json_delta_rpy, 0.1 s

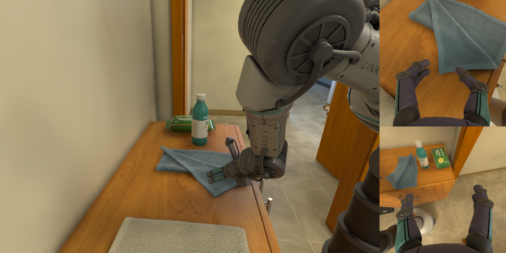R 313 -167 350, 64 37 -67, 58 -81 11, 83, tips 0 -50 96, 8 49 97, -8 49 97. L 270 283 65, 70 -13 -71, -28 -95 -10, 37, tips 0 24 96, 8 -24 97, -8 -24 97. Camera -5 615 371, 70 -60 -38, -64 -77 1

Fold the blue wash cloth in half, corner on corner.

{"left": {"position": {"x": 4.8, "y": -0.9, "z": -11.3}, "rotation": {"roll": 0.0, "pitch": 0.0, "yaw": 0.6}}}
